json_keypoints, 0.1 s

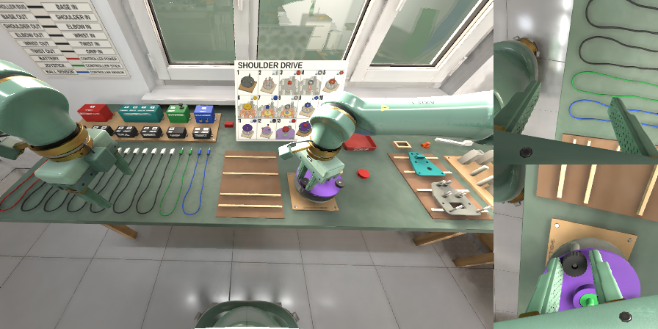R 469 -166 104, -1 0 -100, 92 40 -1, 31. L 410 298 172, 0 0 -100, 100 -9 0, 77. Base. Head 0 51. Camera 212 0 494, 63 0 -78, 0 -100 0
{"right": {"points": [470.0, -165.9, 223.9, 445.9, -176.4, 104.1, 492.5, -156.1, 103.7]}, "left": {"points": [410.1, 298.0, 292.3, 458.2, 293.9, 172.2, 361.8, 302.5, 172.3]}, "base": [0.0, 0.0, 0.000], "head": [0.000, 0.891]}

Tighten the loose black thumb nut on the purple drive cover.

{"right": {"points": [469.3, -166.5, 223.4, 452.4, -186.6, 103.6, 485.0, -147.7, 103.2]}, "left": {"points": [410.0, 297.9, 292.4, 458.1, 293.8, 172.3, 361.7, 302.4, 172.4]}, "base": [0.0, -0.1, 0.000]}
